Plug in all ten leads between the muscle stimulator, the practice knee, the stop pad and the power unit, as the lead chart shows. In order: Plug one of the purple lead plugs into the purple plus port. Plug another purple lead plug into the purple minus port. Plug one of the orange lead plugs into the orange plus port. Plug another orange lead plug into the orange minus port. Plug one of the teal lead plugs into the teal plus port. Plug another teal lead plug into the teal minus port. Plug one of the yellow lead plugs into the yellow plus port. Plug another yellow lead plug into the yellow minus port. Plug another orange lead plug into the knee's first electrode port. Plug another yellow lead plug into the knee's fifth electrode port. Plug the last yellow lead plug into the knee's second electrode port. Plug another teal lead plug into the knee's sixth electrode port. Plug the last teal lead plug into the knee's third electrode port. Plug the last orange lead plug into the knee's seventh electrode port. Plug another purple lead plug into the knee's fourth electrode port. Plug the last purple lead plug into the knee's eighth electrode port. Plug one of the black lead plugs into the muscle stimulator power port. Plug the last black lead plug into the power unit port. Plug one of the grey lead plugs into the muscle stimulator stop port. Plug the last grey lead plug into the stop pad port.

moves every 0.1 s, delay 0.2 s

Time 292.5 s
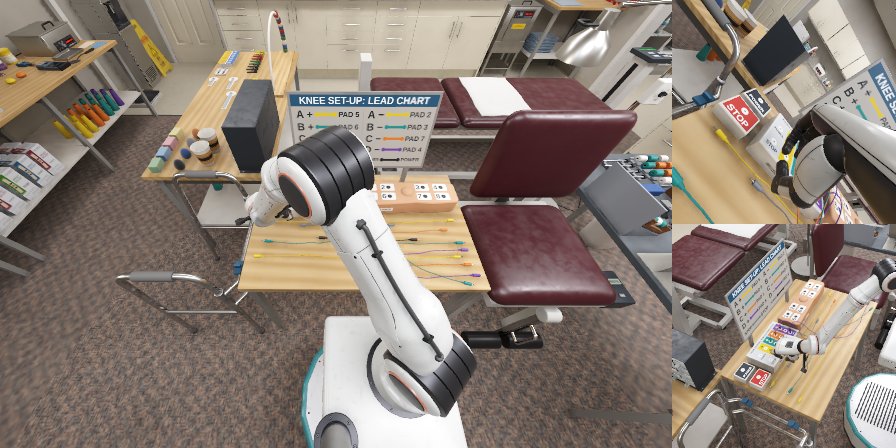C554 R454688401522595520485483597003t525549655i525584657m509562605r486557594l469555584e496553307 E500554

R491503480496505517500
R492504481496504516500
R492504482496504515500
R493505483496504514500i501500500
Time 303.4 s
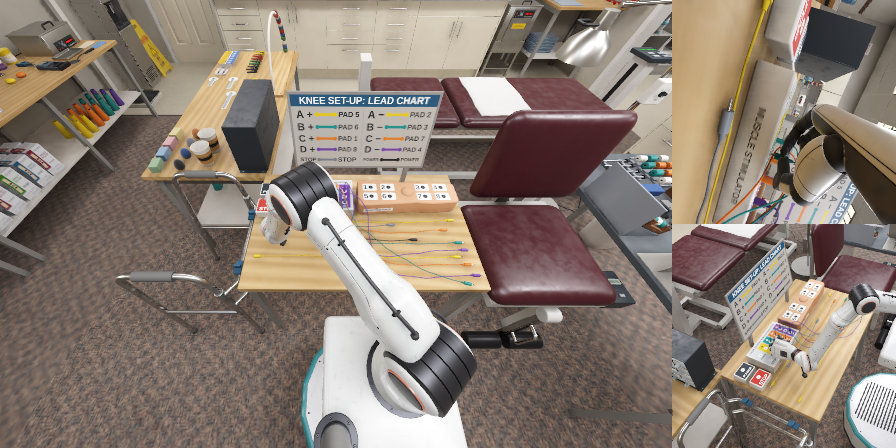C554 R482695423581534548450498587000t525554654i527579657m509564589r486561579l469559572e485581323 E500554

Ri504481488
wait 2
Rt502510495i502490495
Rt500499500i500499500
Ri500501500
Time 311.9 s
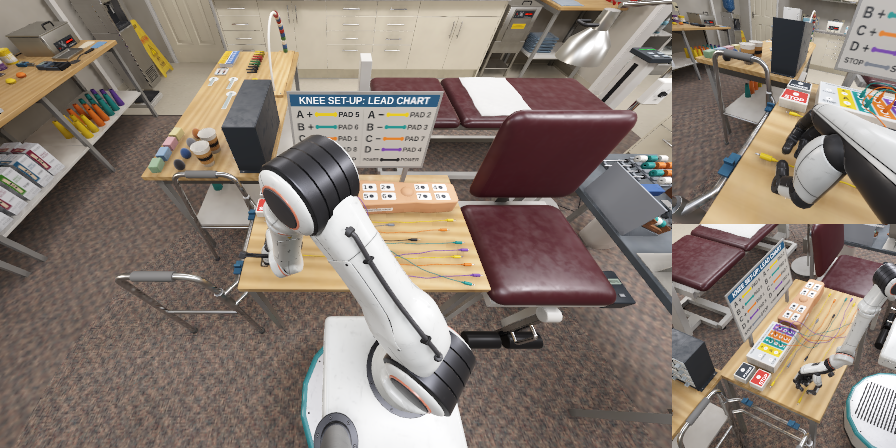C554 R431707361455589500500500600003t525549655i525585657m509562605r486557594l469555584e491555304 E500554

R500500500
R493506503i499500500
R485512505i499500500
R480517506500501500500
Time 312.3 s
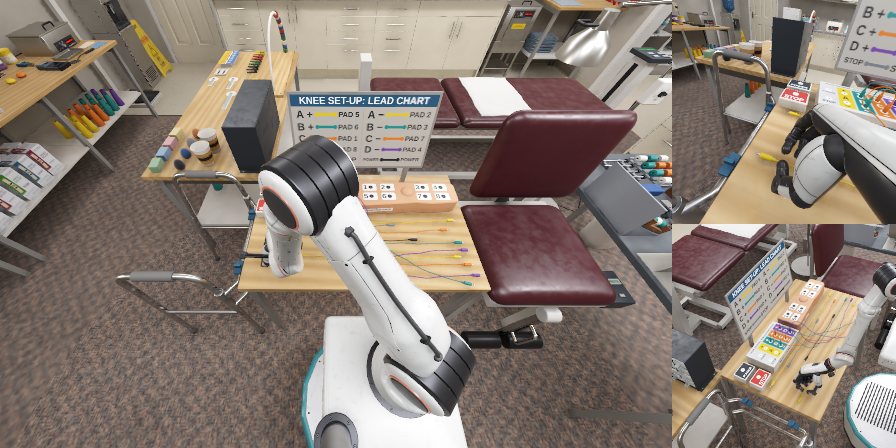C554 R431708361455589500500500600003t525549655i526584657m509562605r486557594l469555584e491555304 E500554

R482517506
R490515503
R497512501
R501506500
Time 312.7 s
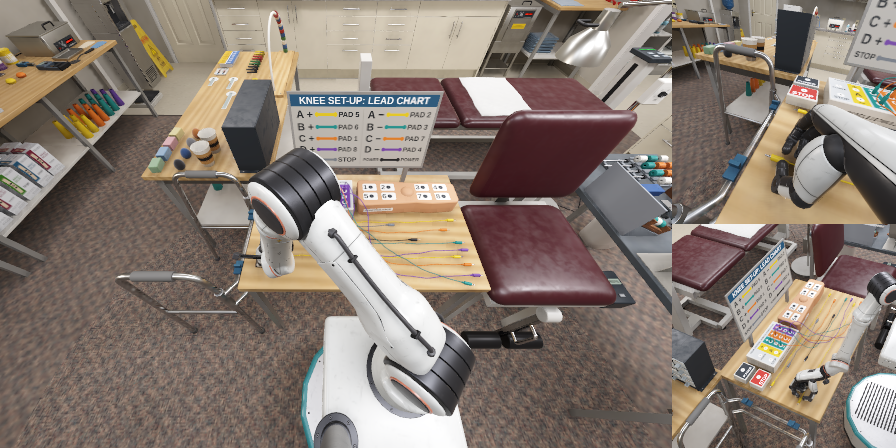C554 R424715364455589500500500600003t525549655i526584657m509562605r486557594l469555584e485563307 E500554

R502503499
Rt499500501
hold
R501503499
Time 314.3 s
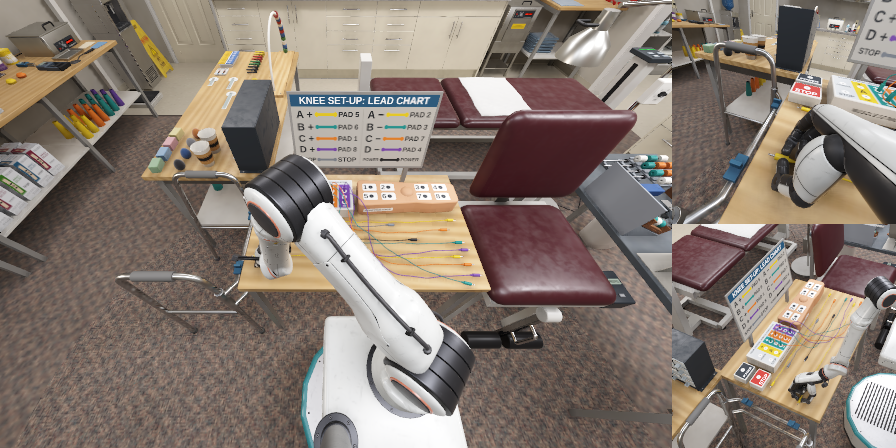C554 R422717364455589500501500600000t525552653i526580656m509562598r486557587l470557578e483565308 E500554

R502494499t501512495i502489494m500501497r499502498l500501498
R502485499t502518491i504483490m500501497r499501498l500501498
R502474501501499499500t502515493i503486493m500501497r500501497l500501498
R502469503501499497500t501511495i502490495m500501496r500501496l500501497
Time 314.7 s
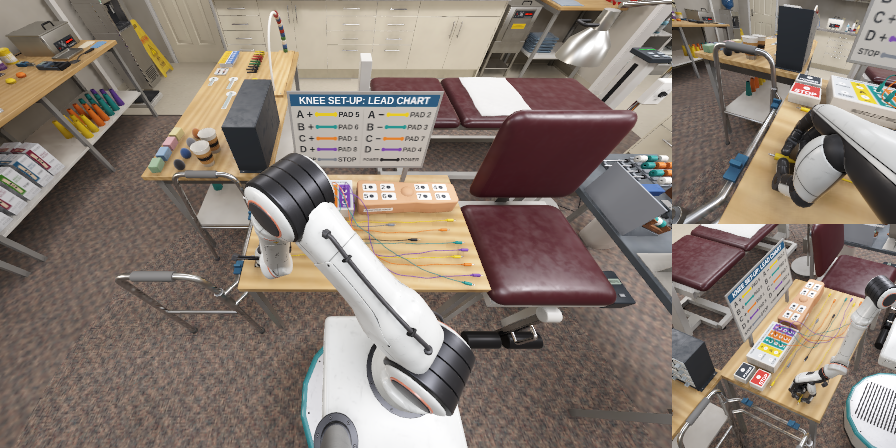C554 R423717364455589500501500600000t525553654i526579656m509562594r486558584l470558576e484565307 E500554

R503471504501499494500t501513494i502488494
R503476505502498492500t501515493i502487493r499502498
R503480506502498492500t502517492i503485492
R503482506502498492500t502519490i503483490
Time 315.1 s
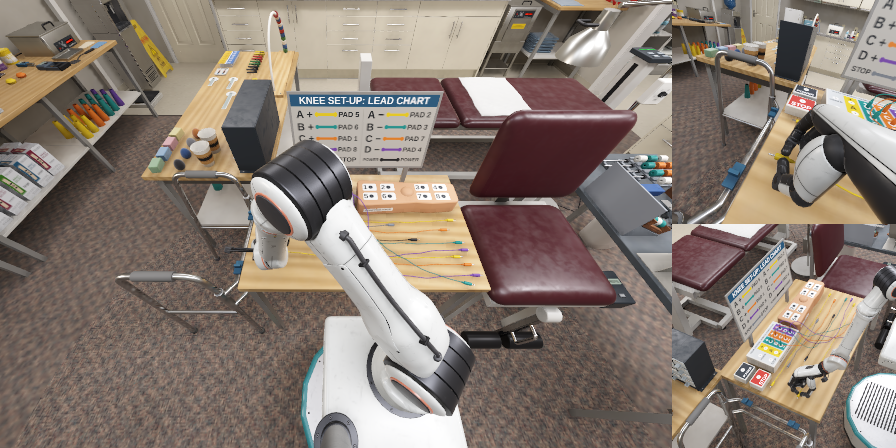C554 R424704366461592501499498600000t525553654i526578656m509564589r486559580l469559572e489556303 E500554

R503484506502498492500t502516491i503485491r500501499
R504486506502498492500i502484491
R504487508503498491500t502512494i498488493m500501499r500501498l500501499
R505487509503498491500t502508496i499492496m500501498
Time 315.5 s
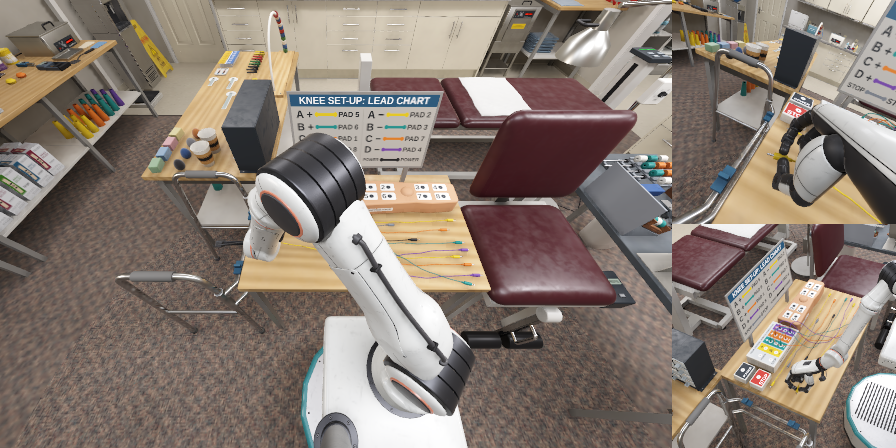C554 R425698368470595503496496600000t525553654i530579656m509564589r485561580l469559572e492551299 E500554

R506487510502498490500t502510495i497490494m500500499r500501499
R507486512503498490500t502507496i500493496
R507486514503497489500t502509495i502491495l501499501
R509487517504497487500t502508496i501492496
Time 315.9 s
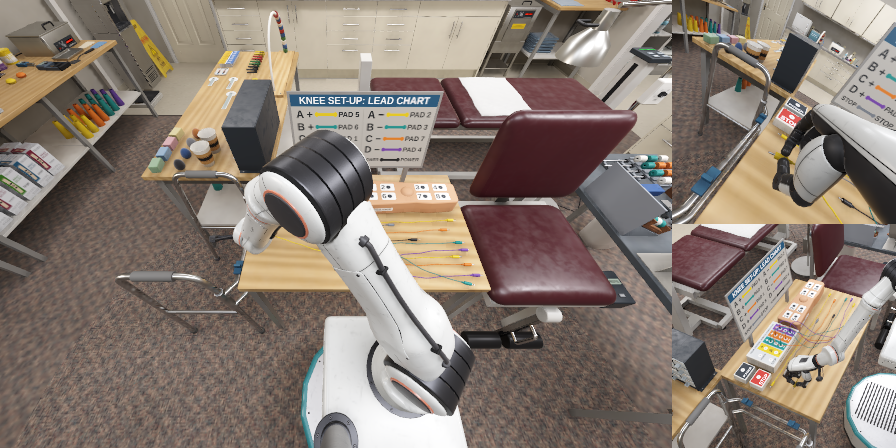C554 R428692373485599506492492599000t525553654i526579656m509564588r486561578l468560571e494549298 E500554

R511486521504496484500t502511495i502490495m500500501
R512487522504496483500t502513494i502489494
R513488525505496483500t503511495i502490495
R514491526505496483500t503513494i502488494
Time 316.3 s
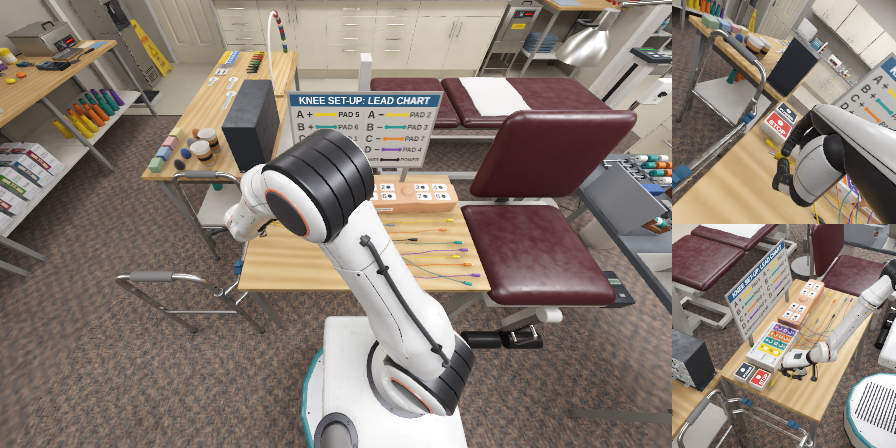C554 R433686382505599511485490598000t525553654i526579656m509564588r486562579l469559572e495549298 E500554

R513492527505496482500t503515492i503487492
R513493526506496482500t503517491i503485491
R513494526506496483500t504519490i504483490
R514495527506496483500
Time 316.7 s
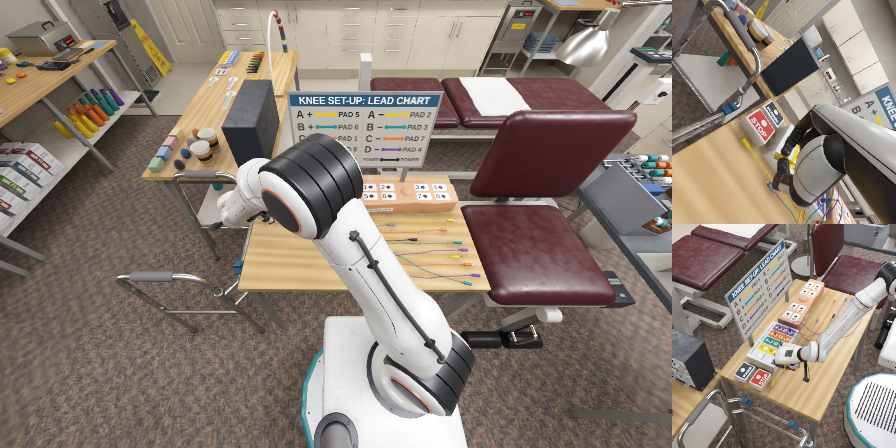C554 R440682394530594519476488596000t525553654i526579656m509564589r486562579l469559572e492553301 E500554

R515497527506496483500
R514498526505495483500
R514498526505495483500
R514499527506496483500
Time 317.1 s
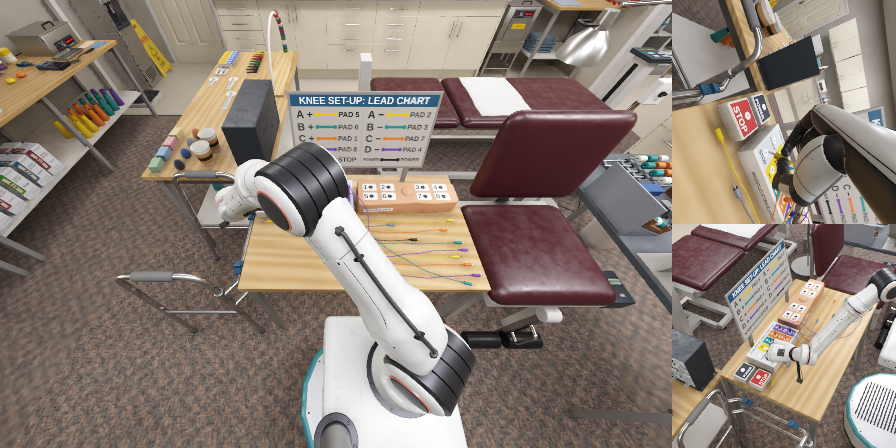C554 R446680405549583526468489594000t525553654i526578656m509564589r486562579l469559572e488559306 E500554

R514500527506496483500
R515501527506495482500
R515502526506495483500
R516504527506495483500
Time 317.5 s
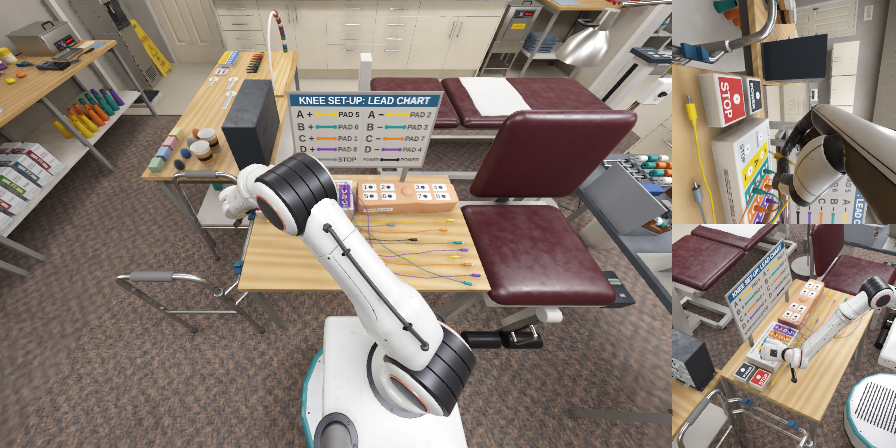C554 R454679419569563536459493591000t525553654i526578656m509564589r486562579l469559572e485568312 E500554

R518507529506495483500
R520510529505496485500
R519514525504497490500
R516514518503497496500
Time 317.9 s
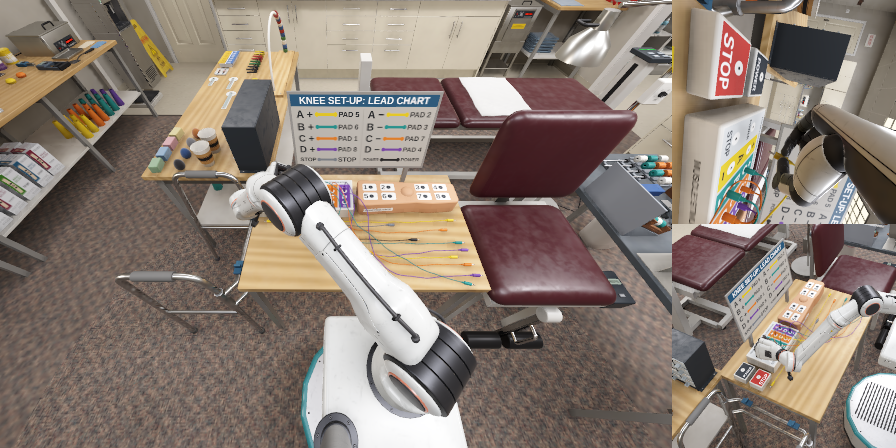C554 R462681432580541544452498588000t525553654i526578656m509564589r486562579l469559572e482579319 E500554

R513512510502498499500
R509508505501499500500
Rt503516491i503487492
Rt503512494i502491495m500501499l500501499
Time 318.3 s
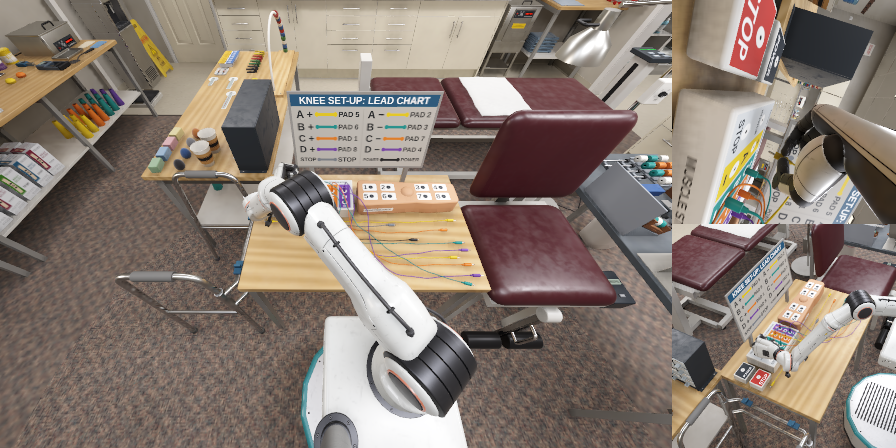C554 R468686439582534547451499587000t525553654i526578656m509564589r486562579l469559572e483588325 E500554

Rt502508496i501494497
R501499499m500500499
Rm500499500l501499501
hold
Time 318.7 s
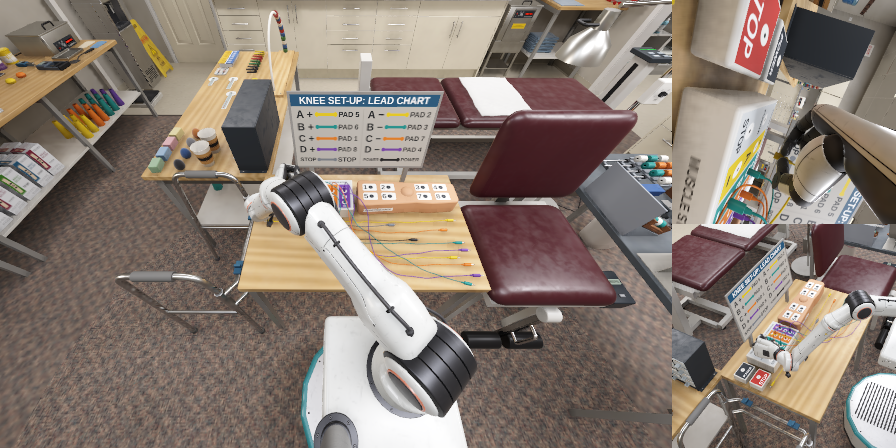C554 R469687440581534547450499587000t525553654i527578656m509565588r486562578l468560571e483588325 E500554

hold
hold
hold
hold
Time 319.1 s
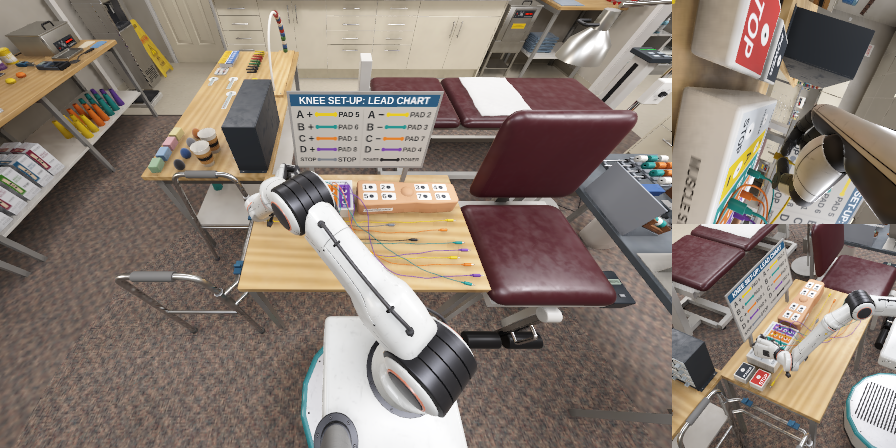C554 R469687440581534547450499587000t525553654i527578656m509564588r486562579l469559572e483588325 E500554

R501504499500500499500
R501509500501500498500
R500511500501500497500t502509495i501493496m500500501
R500509499t502508496i501494497
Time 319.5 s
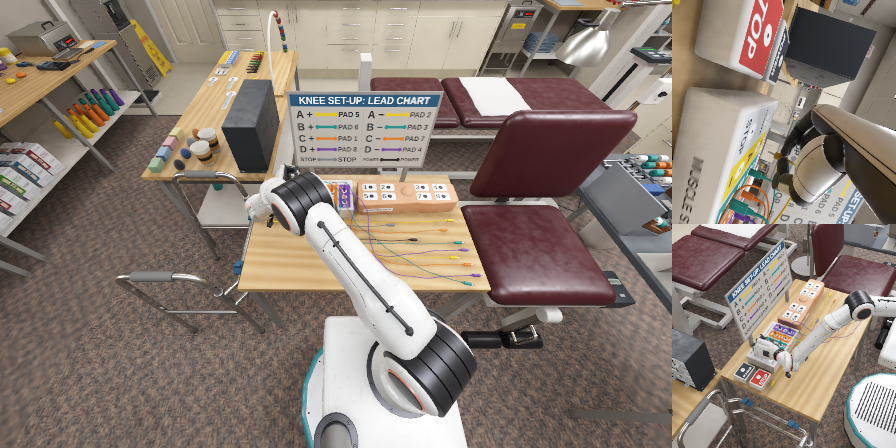C554 R469688440581534547450499587000t525553654i527578656m509564588r486562579l469559572e483589325 E500554

R501506499501499499500
R502506499
R501505499500500500500
R501504499
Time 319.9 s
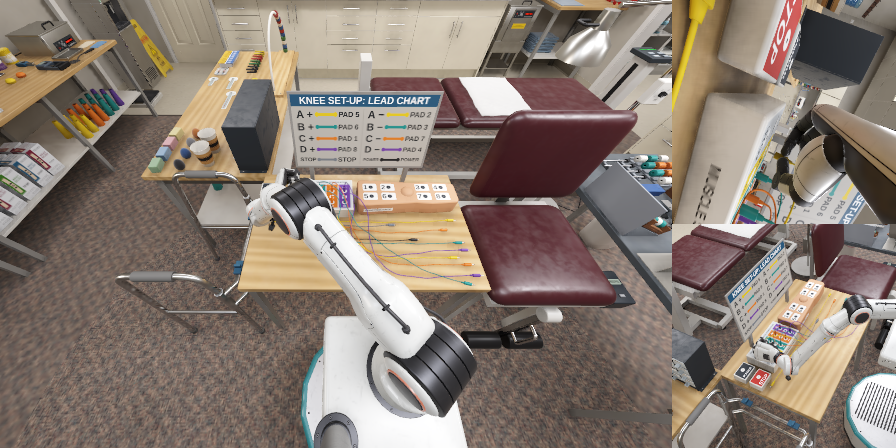C554 R469693440582530548450500586000t525553654i527579656m509564589r486562579l469559572e482594326 E500554

hold
R501501499
Rt502510495i501491496
Rt503512494i502489495
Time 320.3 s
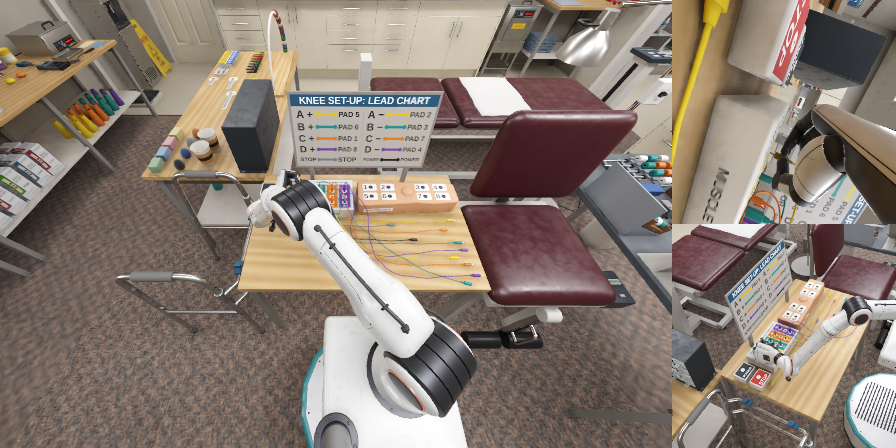C554 R469694440582530548450500587000t525553654i526579656m509564589r486562579l469559572e482595327 E500554

Rt503514492i502488493
Rt503516491i503486492
Rt503518490i503484490
Rt504519490
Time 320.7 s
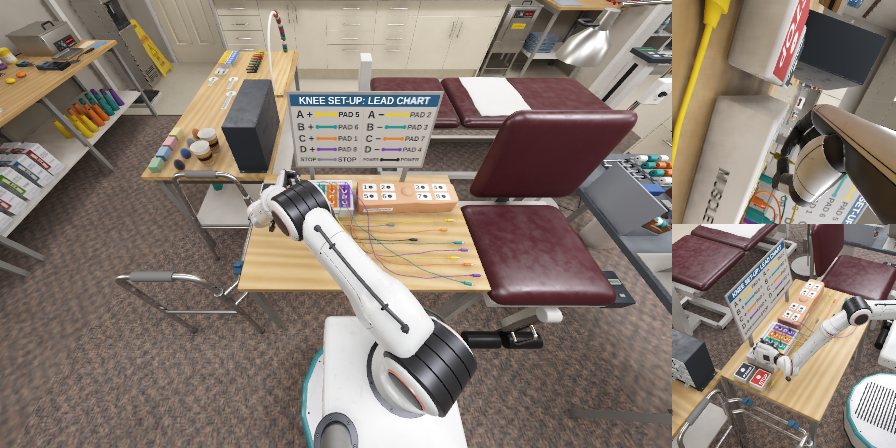C554 R469695440582530548450500587000t525553654i526579657m509564589r486562579l469559572e482596327 E500554

R501501498i502483490
R501502497
R502504497i500481488
R503506496t502516491i492479485
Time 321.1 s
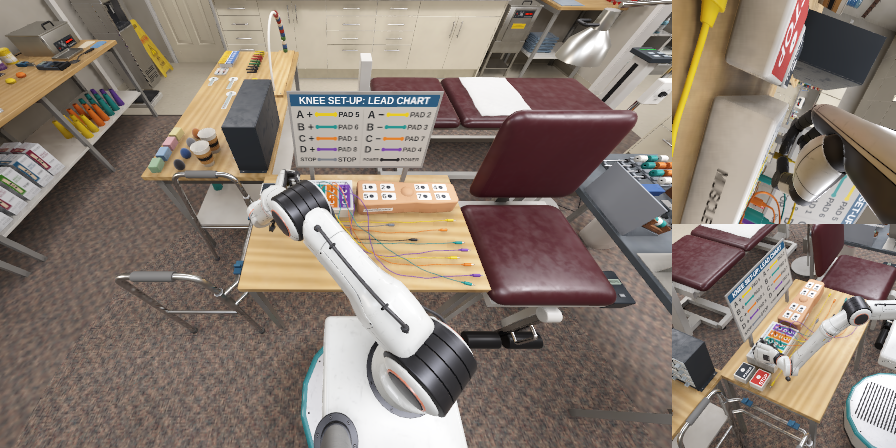C554 R468694441582530548450499586000t527555654i534581658m509564589r486562579l469559572e482596327 E500554

R503504496
Rt507515491i502480487
hold
R501499499t505516491i503485491
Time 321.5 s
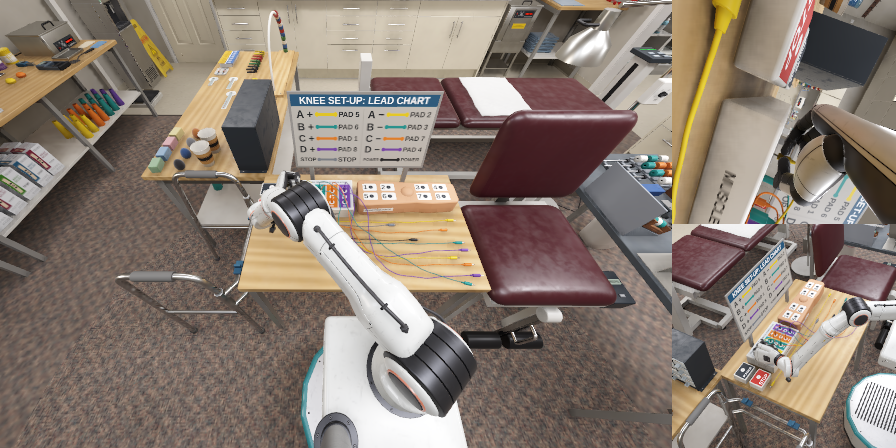C554 R469696440582530548450500587000t524554654i526580657m509564589r486562579l469559572e482597327 E500554

Rt504512494i502489495m500501499l500501499
Rt503508495i501493496
Rt504511494i502490495m500500499
Ri502489494l501499501
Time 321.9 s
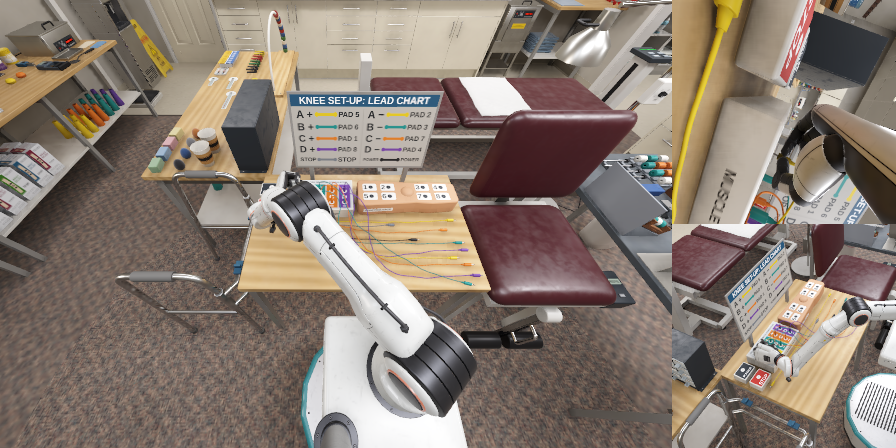C554 R469696440582530548450500586000t526554654i526579657m509565588r486562579l468560571e481596327 E500554

Rt503514492i502487493m500499501
Rt503516491i503485492r500500501
R501500498t503518490i503483490
R501501498
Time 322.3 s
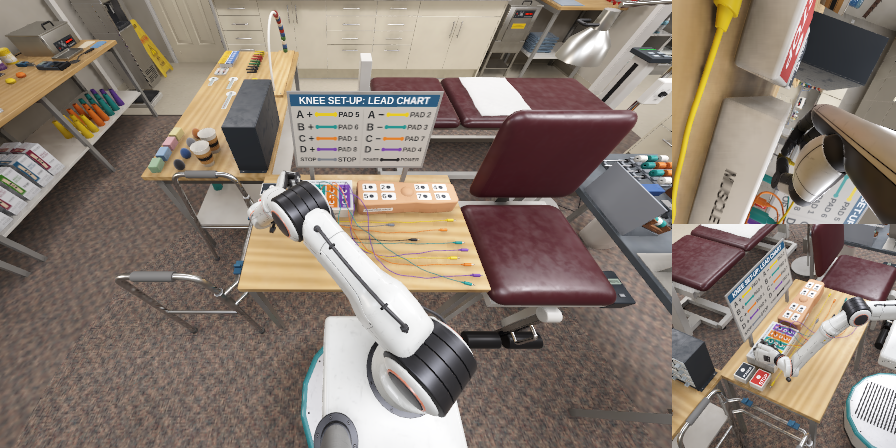C554 R469696440582530548450500587000t526553654i526579657m509564588r486562579l469560572e482597327 E500554

R502504498i501481488
Rt500516491
R503507496
hold
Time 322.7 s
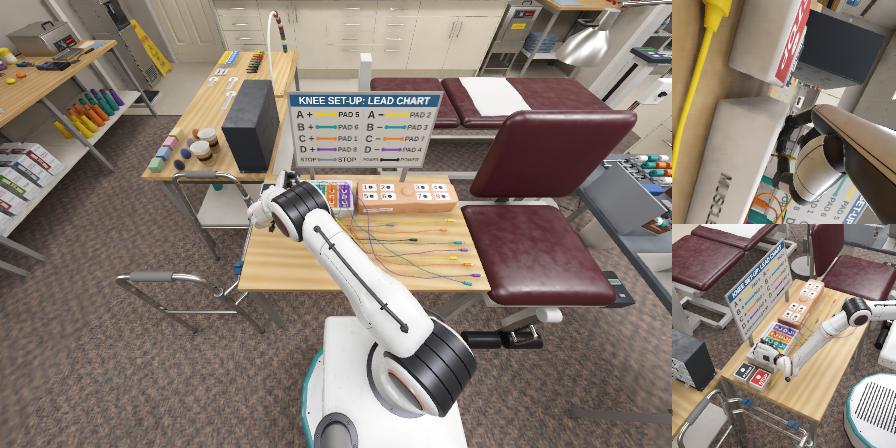C554 R468695440582531548450498587000t525555654i537580658m509564589r486562579l469559572e481597327 E500554

hold
Rt505513493
Rt502506497i500491495
Rt499500500i501500500
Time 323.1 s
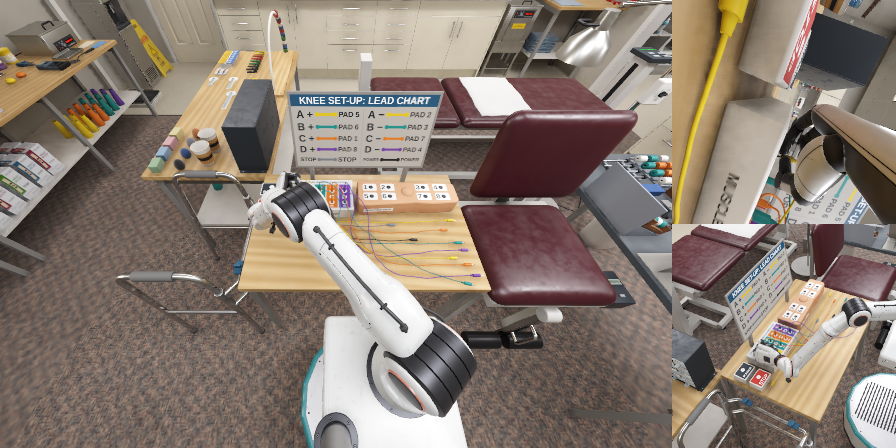C554 R469697440582531548450499586000t523556653i529581658m509564589r486562579l469559572e481597327 E500554

Rt500499500i500501500
R502501498t500498500i500502500
Rt500497500i499503500
Rt500494500i499505499m500499504r500499502l500499502
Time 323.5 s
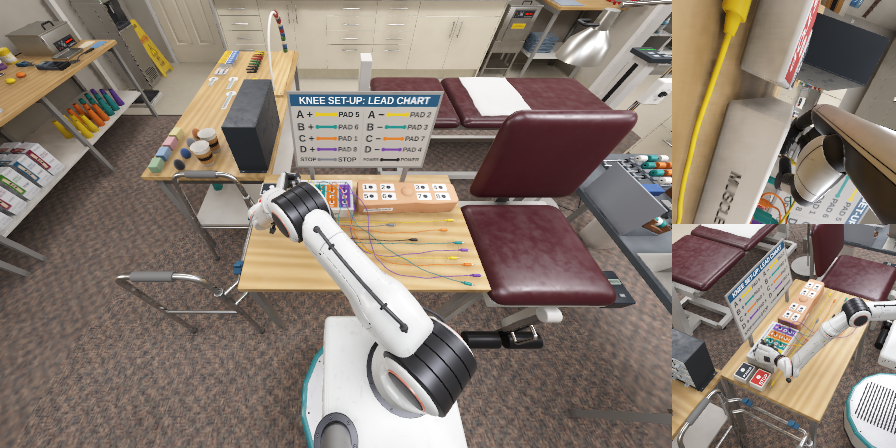C554 R469697440582531548450500587000t522556653i530582659m509564589r486562579l469559572e481597327 E500554

R501498499t501495501i498503499m500498509r500497508l501496504
Rt502496501i498501499m500497511r500498505l500499506
Ri498500499m500499510r500498509l501499504
Ri498499499m500500507r500498507l501499508
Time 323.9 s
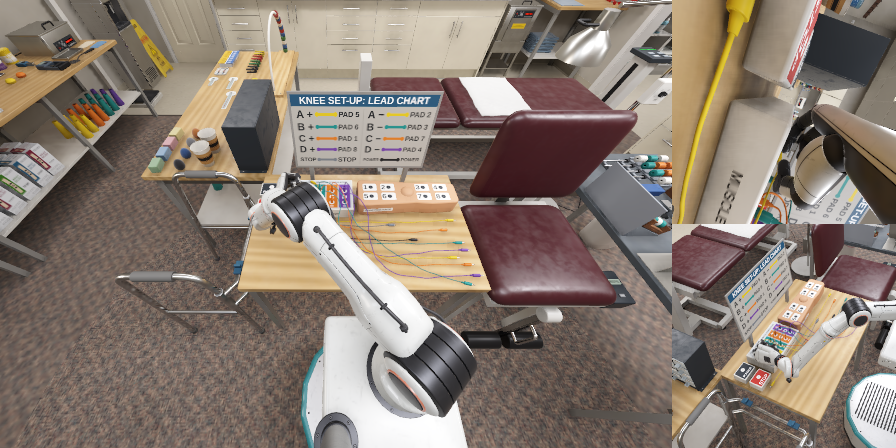C554 R469697439582530548450500586003t523550654i528586658m509562595r486559584l469557575e481597327 E500554

R501493501500500502500m500501505
R501485503501500506500t500499501r500500503
R501481503501500508500r500500502
R501483500500500507500
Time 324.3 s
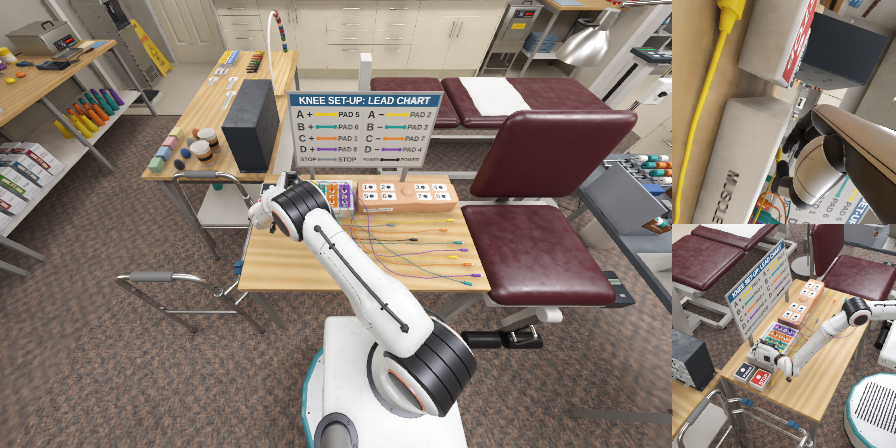C555 R469696440582532548450499586004t524548654i525586657m509561604r486557592l470555583e482596327 E500554

R501488499500500504500
R501494499500500502500
hold
Rl500500501
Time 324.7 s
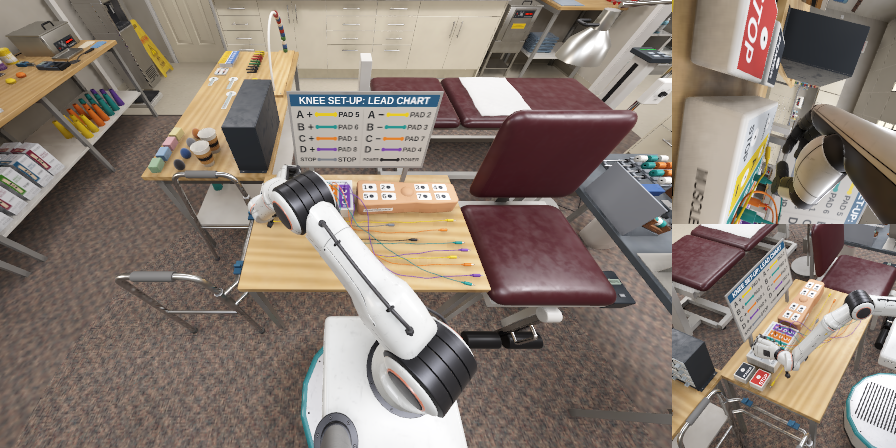C554 R469690441578539548450494586005t524547655i525586657m509562605r486557594l470555584e484589326 E500554

Rt501499500i500501500
R496494495i500502500
R489487489t500498500
R489484483501503504500
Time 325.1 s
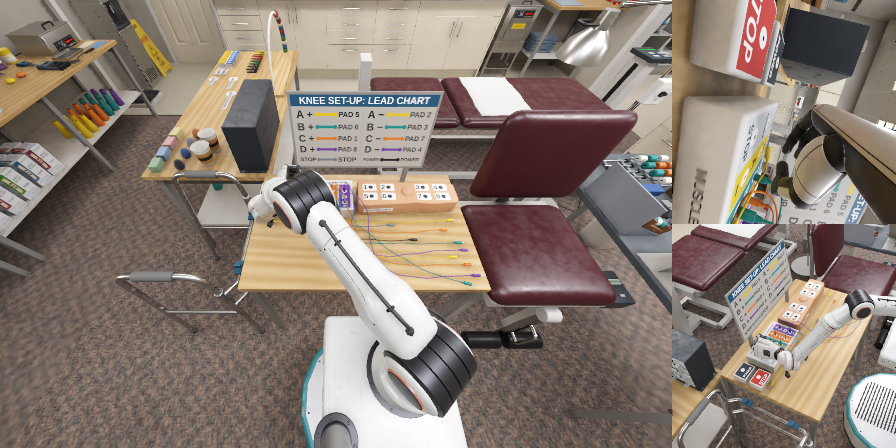C555 R469690440579539548450494586005t524547655i525586657m509562605r486557594l469555585e484588326 E500554

R495486480503507509500
R501491483503510512500
R503494487503511514500
R505496489504512514500
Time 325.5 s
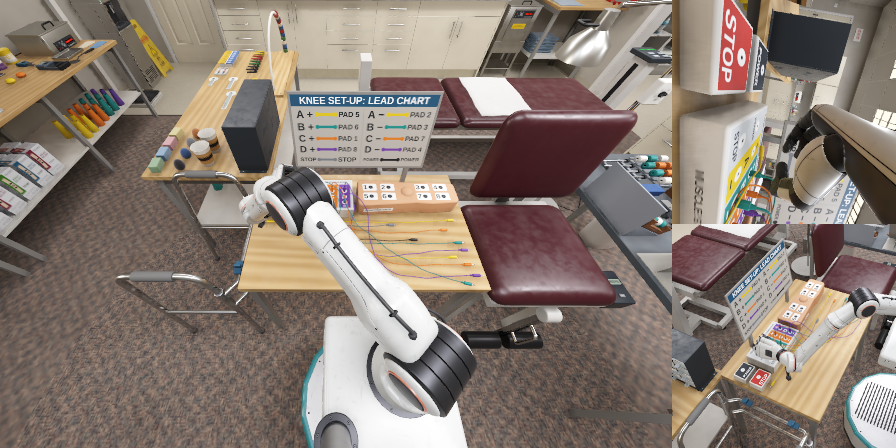C554 R465685434578543546454489588008t524546655i525588657m509562605r486557594l469555585e483583322 E500554

R506497489504512514500
R505497489504512514500
R506497490504511514500
R506498490503511513500
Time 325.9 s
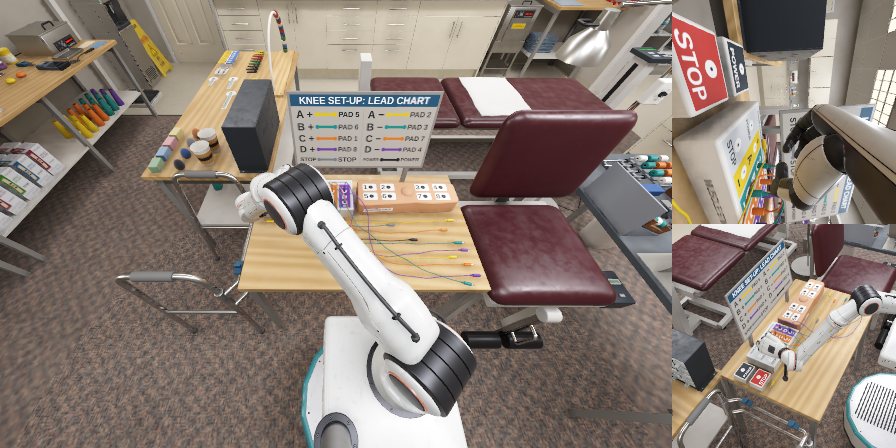C554 R466685428572559535476474594008t524546655i525588657m509562605r486557594l469555585e483580320 E500554

R507498490503512514500
R506498490504511513500
R506497490504511513500
R506498489503511514500
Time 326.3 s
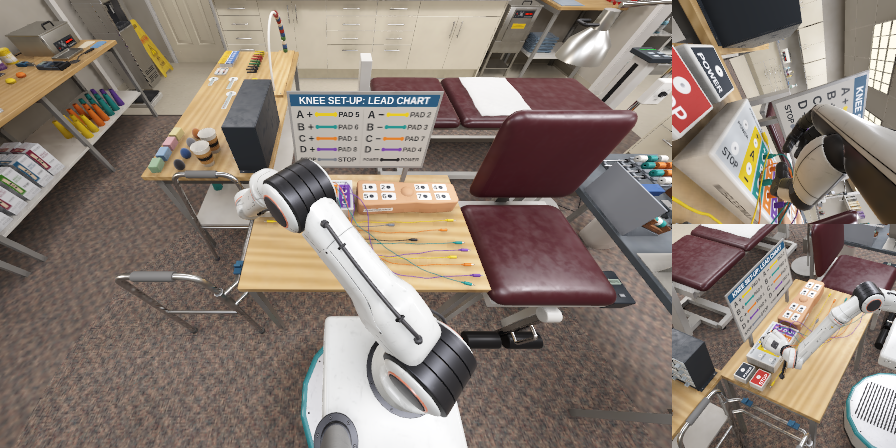C554 R468685424565571528495467594008t524546655i525588657m509562605r486557594l469555585e484576319 E500554

R507498489503511514500
R507498489504511513500
R506498490504511513500
R506498490503511514500
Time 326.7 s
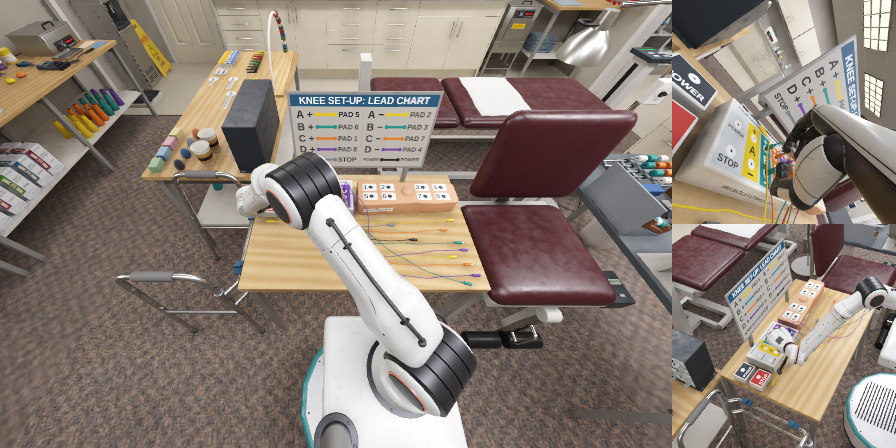C554 R470685419551583523521462590008t524546655i525588657m509562605r486557594l469555585e486571317 E500554

R507499490503511514500
R507499489503511514500
R506499489503511513500
R506498489503511513500
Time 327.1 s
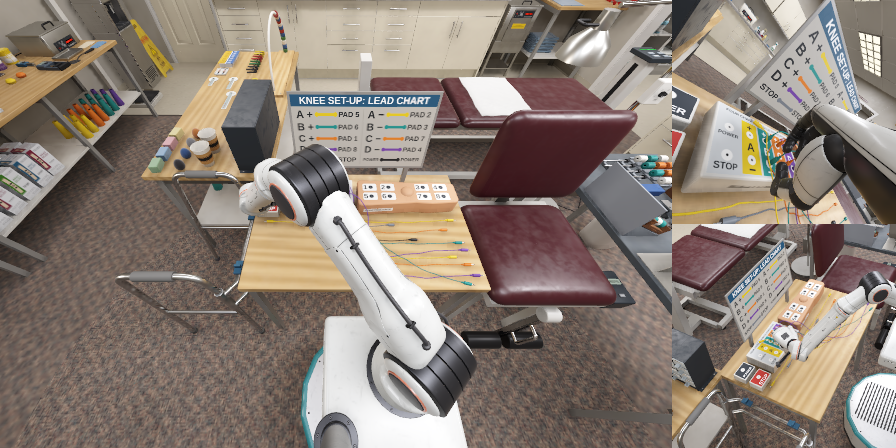C554 R471685415535591521543464583008t524546655i525588657m509562605r486557594l469555585e489566315 E500554

R507499489504511514500
R507499489504511514500
R507499489503511513500
R506499489503510514500
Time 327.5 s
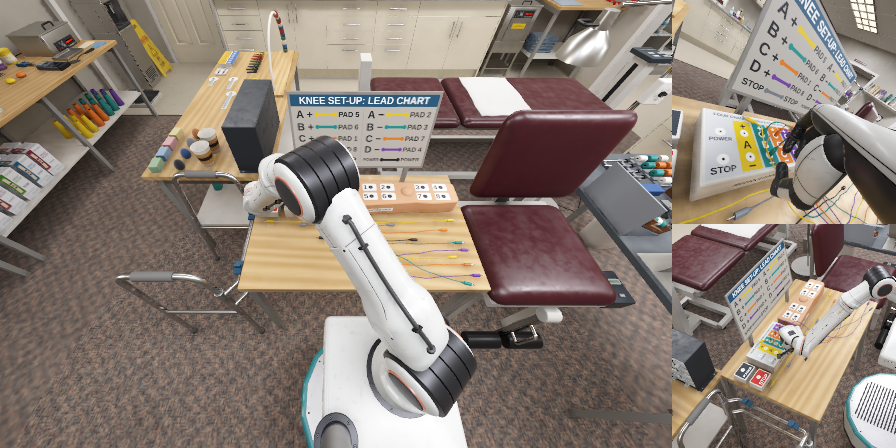C554 R473685411521595522561470573008t524546655i525588657m509562605r486557594l469555585e492561313 E500554

R506499489503510514500
R506499489503511513500
R506499489503511513500
R506500488503510513500
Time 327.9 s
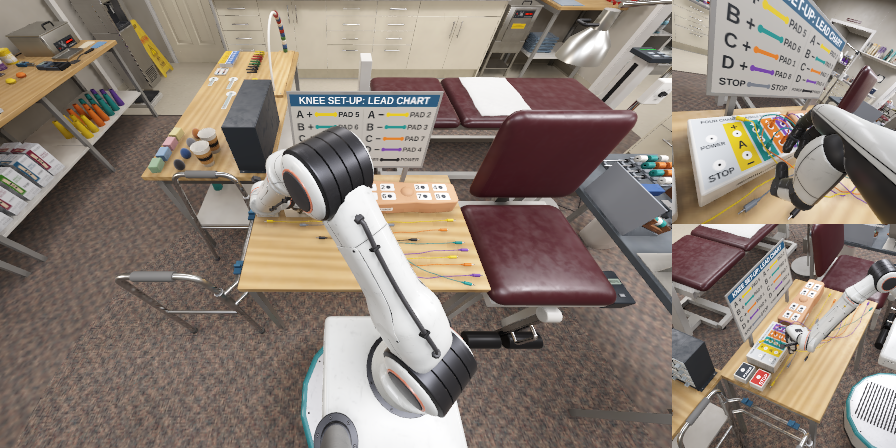C554 R474686406503597526577481561008t524546655i525588657m509562605r486557594l469555585e496556311 E500554

R507500487503509513500
R507499487503508510500
R507499487501505507500
R505500490500503504500
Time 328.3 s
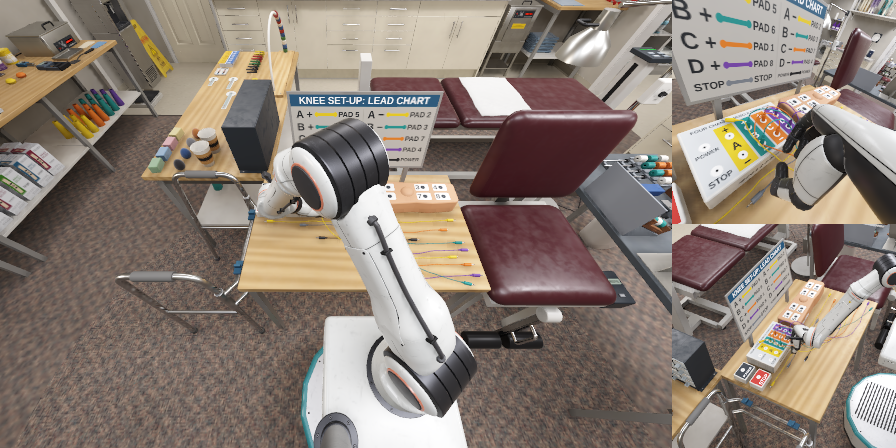C554 R475686402488594532588495547008t524546655i525588657m509562605r486557594l469555585e500552308 E500554

R503499495
hold
hold
hold
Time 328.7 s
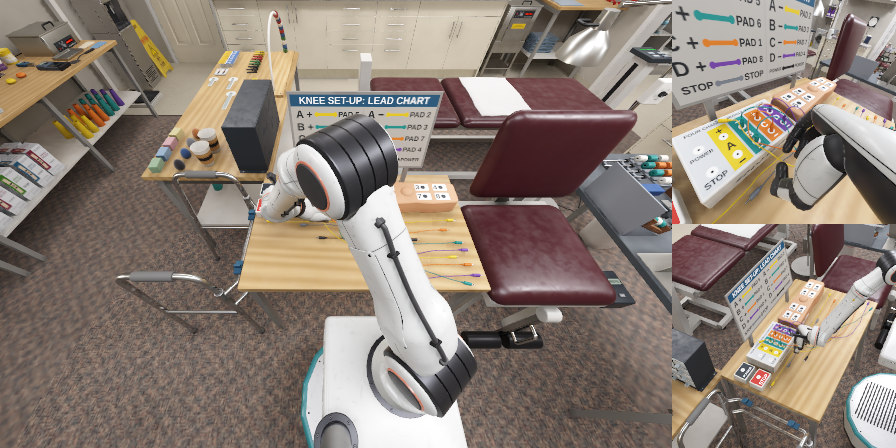C554 R477686398484593534591500542008t524546655i525588657m509562605r486557594l469555585e502549306 E500554

hold
R501499500
hold
R501499500
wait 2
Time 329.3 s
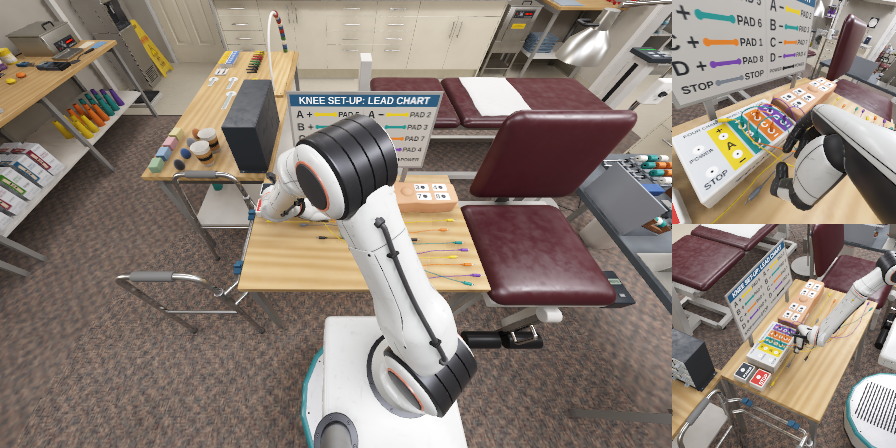C554 R477686398484593534591500542008t524546655i525588657m509562605r486557594l469555585e502549306 E500554

R508500509500502500500
R514504519500505500500
R515518522500509500500
R514531520500512500500
R509535512501511500500
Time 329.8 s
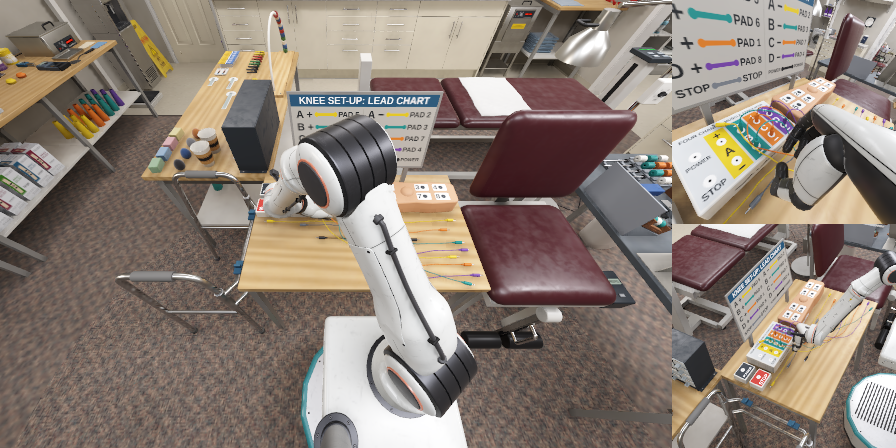C554 R479686401485593534592500540008t524545655i525588657m509562605r486557594l469555585e502551309 E500554

R504530503501509500500
R501522499501506500500
R500515499
R500507499
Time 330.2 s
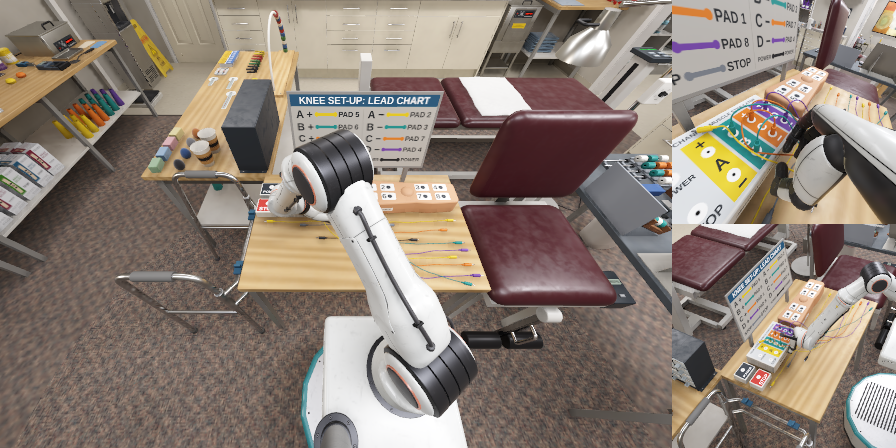C554 R484701408491593536597500523008t524546655i525588657m509562605r486557594l469555585e497563319 E500554

R501502499500500500500i499500500
R501499499
hold
hold
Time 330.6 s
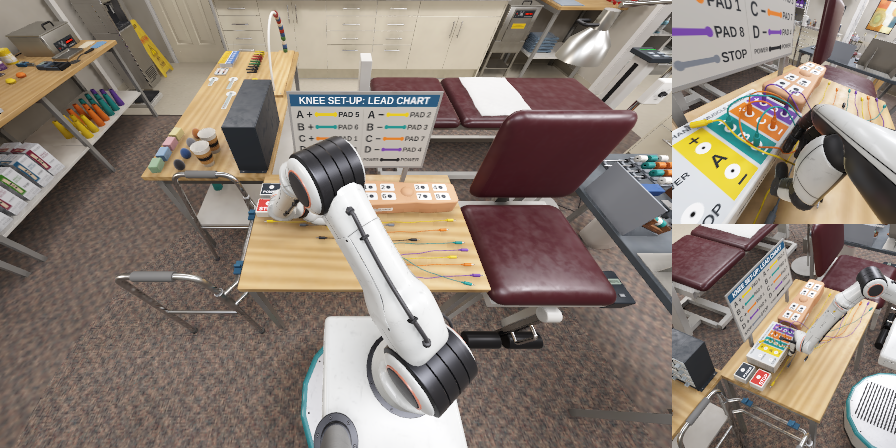C554 R484705409492593537598500521008t524545655i525587656m509562605r486557594l469555585e495567321 E500554

hold
hold
Rt500504499i500497500
Rt500506499i500495500
